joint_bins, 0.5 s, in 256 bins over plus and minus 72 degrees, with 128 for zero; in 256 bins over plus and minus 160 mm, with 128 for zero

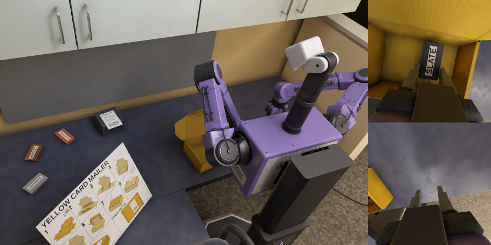R joints 135 62 33 136 -66 -77 84, 360 -240 132, 0 0 -100, 1 -100 0, 40. L joints 125 -3 41 131 -98 -55 159, 339 55 58, 35 6 -93, 16 -99 0, 51. Torso joints 717. Base. Camera -464 689 1188, 63 -33 -71, -36 -93 11

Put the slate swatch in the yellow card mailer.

128 128 128 128 128 128 128 109 122 125 125 124 123 128 131 191 128 128 128 128
